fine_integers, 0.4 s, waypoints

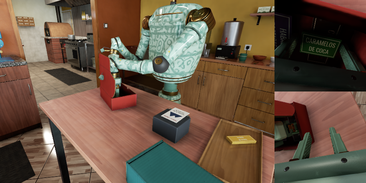R 410 -194 139, 35 22 -91, -4 -97 -25, 40. L 447 -36 24, 0 1 -100, -4 -100 -1, 91. Base. Camera 788 832 414, -47 -80 -37, -86 50 2
40996,-19421,13935,-28499,1213,-5109,4000,44680,-3552,2409,-31343,559,-41,9068,0,0,0

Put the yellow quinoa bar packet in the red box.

41066,-19371,14006,-28452,1280,-5000,4000,44246,-2145,9079,-31292,565,-83,9068,-1,28,11
